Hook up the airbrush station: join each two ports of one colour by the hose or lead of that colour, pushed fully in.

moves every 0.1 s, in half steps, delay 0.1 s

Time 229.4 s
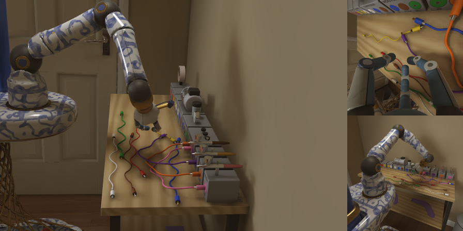C521 R489646603519573566480568430024t500468647i512507647m488507646e445549615

R503522554511536494500
R504524548511534494500
R503524542509526496500
R501522533505518495500
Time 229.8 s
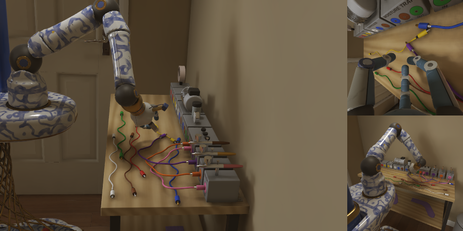C521 R490650614538566565466575443024t500468647i512507647m488507646e443547620

R500514518503510497500
hold
hold
hold
R515516497500502500500
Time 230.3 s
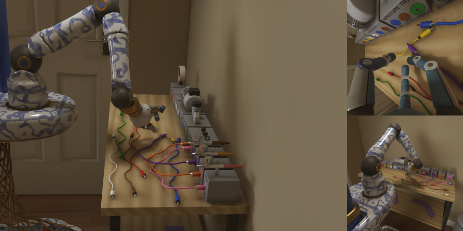C521 R490652618544564563464577447024t500468647i512507647m488507646e443547622

R529532496500506500500
R531540498500506500500
R523540499500506500500
R513534499
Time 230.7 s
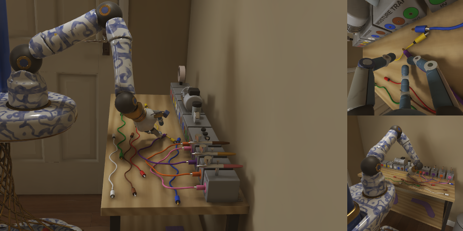C521 R495657617545564562462577448024t500468647i512507647m488507646e446552621

R506524501
R502514502
hold
Ri500502500
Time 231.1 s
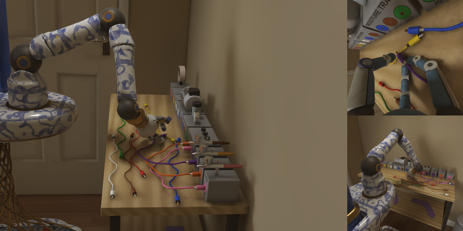C521 R497662617546564561462577449023t500468647i512505646m489506646e448556621

Ri501504500m499502501
Ri491499498m509496498
Ri487497497m513494497
hold
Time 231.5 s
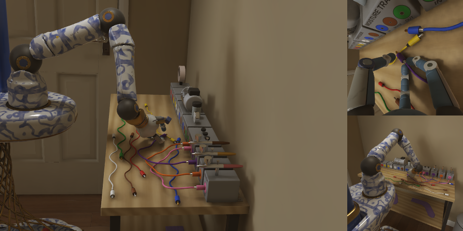C521 R497662617546564561461577449019t500468647i509505646m491505646e448556621

Ri491499497m510496497
Ri489499496m511496496
Ri489498496
Rm511496496
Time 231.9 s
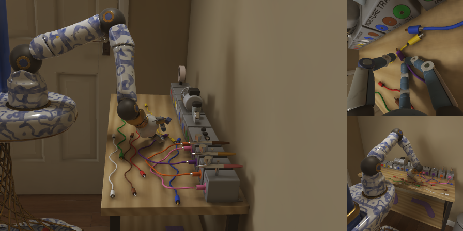C521 R497662617546564561461577449017t500468647i509503648m493503648e448556621

Ri488498496
Rm511496496
hold
Ri488498495m512496495
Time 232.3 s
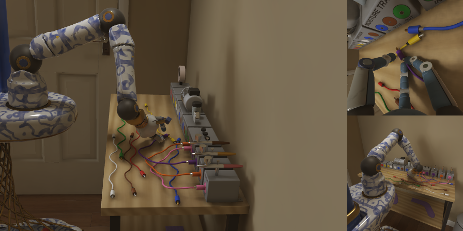C521 R497662617546564561461577449017t500468647i509502649m493502649e448556621

Ri488498495
Ri488498496
Rm511497495
hold
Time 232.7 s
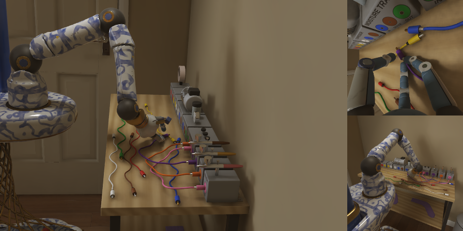C521 R497662617546564561461577449016t500468647i509501649m493501649e448556621

hold
Ri488498496
R500500500
R500484500
R500470500e483468513
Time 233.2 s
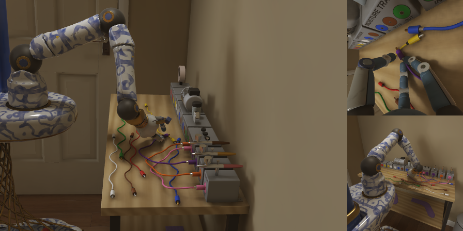C521 R497662617546564561461577449016t500468647i507500650m492500650e448556621

R500466500i488498495
R500470500i488498496
R500482498
hold
